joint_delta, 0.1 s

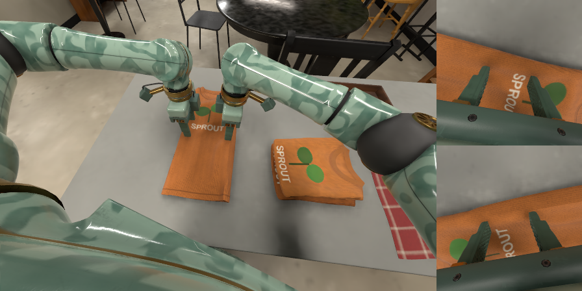R joints 90 -10 -86 66 112 -107 4, 490 122 41, -1 5 -100, -96 -27 0, 57. L joints 101 57 -102 118 112 -91 15, 454 243 40, 1 -5 -100, 96 28 0, 57. Torso joints 236. Base. Camera 175 27 456, 49 21 -84, 39 -92 0

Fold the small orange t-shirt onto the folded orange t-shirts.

R486494493490482510492500 L481498496499470514500500 B500500500
